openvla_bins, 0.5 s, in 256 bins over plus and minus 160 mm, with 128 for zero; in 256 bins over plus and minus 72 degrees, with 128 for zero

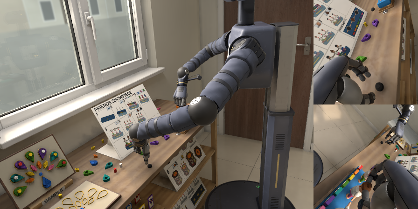R 164 26 1505, 11 93 35, -32 37 -87, 5, tips 18 33 104, 18 62 107, 6 45 63, -10 43 56, -22 42 51. L -49 253 1171, 10 93 36, 7 36 -93, 32, tips 14 -23 125, 24 -71 125, 6 -70 125, -10 -40 66, -21 -39 60. Base. Camera 1443, -10 -93 -36

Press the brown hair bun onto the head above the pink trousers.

128 128 128 128 128 128 41 127 116 130 126 141 130 128 128 130 128 127 130 128 127 129 128 128 128 128 128 128 86 128 128 128 128 128 128 128 128 128 128 128 128 128 128 128 128 128 128
